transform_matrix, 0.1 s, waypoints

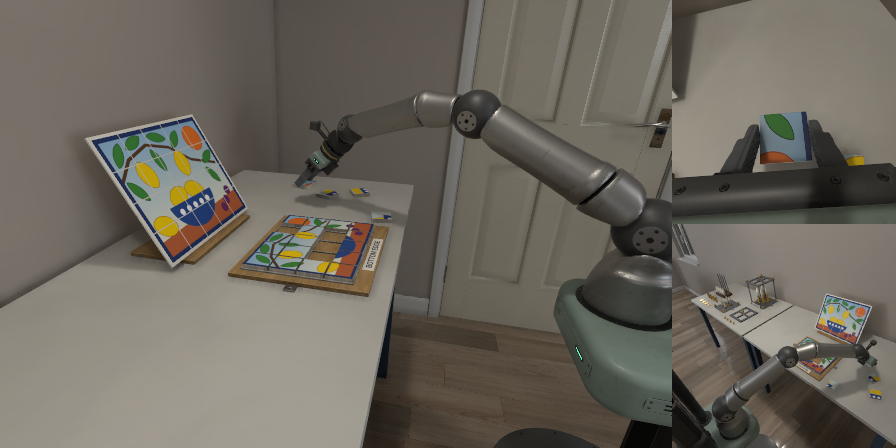R 802 -347 65, 65 -15 -74, -21 -98 1, 53. Base. Camera 444 789 415, 20 -90 -38, -97 -23 2
matrix: 0.728 -0.214 0.651 0.802 -0.156 -0.977 -0.147 -0.347 0.668 0.006 -0.744 0.065; gripper: 0.053
base: 0.000 0.000 0.000

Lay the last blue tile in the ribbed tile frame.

matrix: 0.743 -0.067 0.666 0.779 -0.051 -0.998 -0.043 -0.333 0.667 -0.002 -0.745 0.070; gripper: 0.040
base: -0.001 0.000 0.000
